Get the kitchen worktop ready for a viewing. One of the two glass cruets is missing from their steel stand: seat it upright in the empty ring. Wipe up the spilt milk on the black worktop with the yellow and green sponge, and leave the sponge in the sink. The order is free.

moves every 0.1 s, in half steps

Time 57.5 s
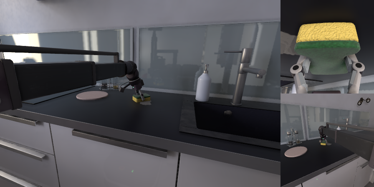C515 R507559449533593516457500590047e481514420

R525500443
R527500444
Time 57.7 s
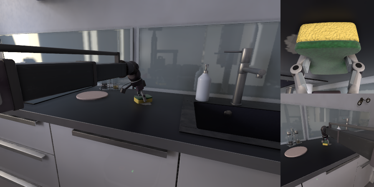C515 R510559443533593516457500590047e483513414

R527500444
R527502444
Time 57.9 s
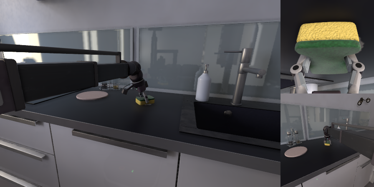C515 R512559438533593516457500590047e485513409

R528502442
R527500444
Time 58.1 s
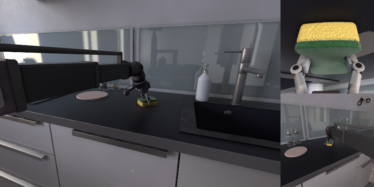C515 R515559433533593516457500590047e487513403

R526500446
R526500451
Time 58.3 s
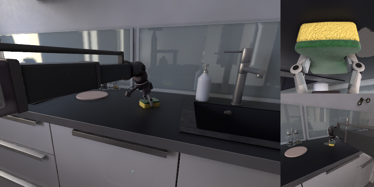C515 R518559426533593516457500590047e489513398

R521502461
R515502469
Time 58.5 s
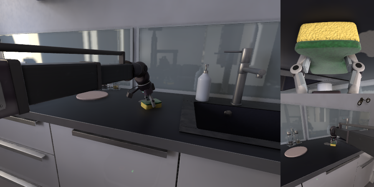C515 R520559422533593516457500590047e491513394

R509500482
R505500494
